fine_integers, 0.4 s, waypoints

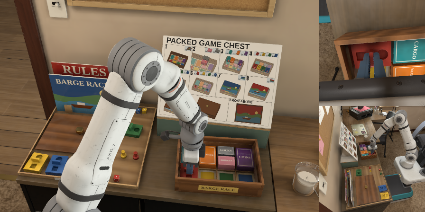R 420 -260 55, 0 1 -100, 100 6 0, 7. Base. Camera -395 -282 1007, 76 12 -64, 15 -99 0
41995,-26014,5486,-21530,-22796,-56,694,0,0,0

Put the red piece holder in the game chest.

41975,-25989,4059,-21530,-22785,-58,13,0,6,0
